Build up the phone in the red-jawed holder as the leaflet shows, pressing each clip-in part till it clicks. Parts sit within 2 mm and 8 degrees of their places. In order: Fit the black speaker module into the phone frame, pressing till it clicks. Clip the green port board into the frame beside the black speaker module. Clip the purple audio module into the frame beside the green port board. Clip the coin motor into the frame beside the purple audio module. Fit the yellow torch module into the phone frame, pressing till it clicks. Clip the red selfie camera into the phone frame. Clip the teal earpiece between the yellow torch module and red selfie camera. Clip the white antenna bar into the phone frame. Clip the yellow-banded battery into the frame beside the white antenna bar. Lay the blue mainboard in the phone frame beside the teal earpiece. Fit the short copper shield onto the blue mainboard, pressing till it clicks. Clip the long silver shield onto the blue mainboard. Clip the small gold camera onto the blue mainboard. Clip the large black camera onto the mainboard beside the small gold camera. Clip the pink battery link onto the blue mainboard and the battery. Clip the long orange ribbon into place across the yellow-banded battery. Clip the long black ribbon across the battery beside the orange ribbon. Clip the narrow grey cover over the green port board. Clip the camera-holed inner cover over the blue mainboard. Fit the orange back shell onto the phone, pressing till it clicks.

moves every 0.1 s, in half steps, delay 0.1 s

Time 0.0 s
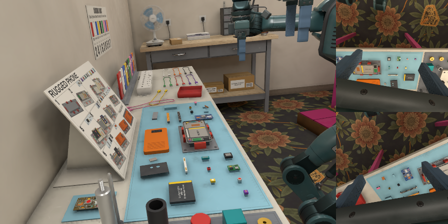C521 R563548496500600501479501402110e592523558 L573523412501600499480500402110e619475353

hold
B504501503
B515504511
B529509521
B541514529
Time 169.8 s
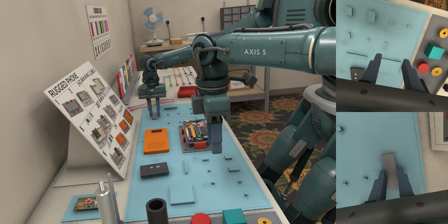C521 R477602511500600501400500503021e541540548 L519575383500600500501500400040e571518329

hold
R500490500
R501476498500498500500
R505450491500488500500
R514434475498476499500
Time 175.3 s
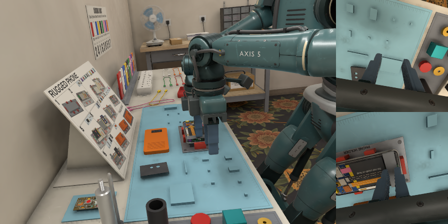C521 R515592440500600500502500400012e532538513 L514576385500600500503500400040e567519332

R498476590 L426528547500494500500
R499486605e514498597 L416532550500494500500
R501492612e523500602 L414534551500494500500
R500492614 L411534553500494500500
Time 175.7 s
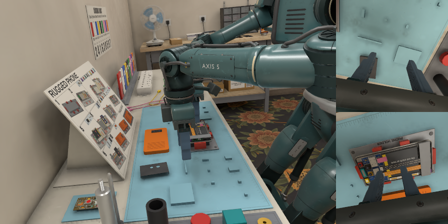C521 R515588458500600500502500400037e533537528 L499582394501600500506500400065e555523341

R500492614 L414538551499494502500
R501492612 L421540548499494502500
R502492610 L448544529499496502500
R501492612 L477542513
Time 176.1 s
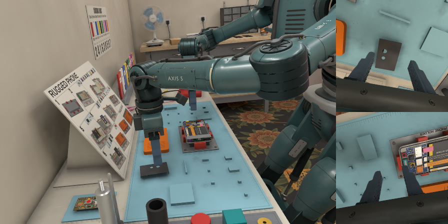C521 R515586486500600500502500400040e543533556 L481592405501600500511499401066e541529361

R501492612 L493526502501498503500e497504508
R499492611 L498510499
R499492611
R500492608
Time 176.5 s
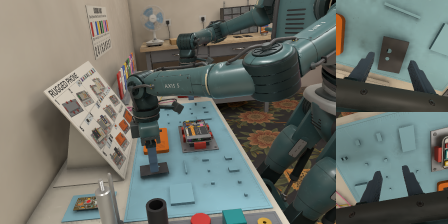C521 R515584508501600500502500400040e554529569 L480596405501600500512500401066e540529362

R501494587
R501496559
R501498530 L500500500
R499500510
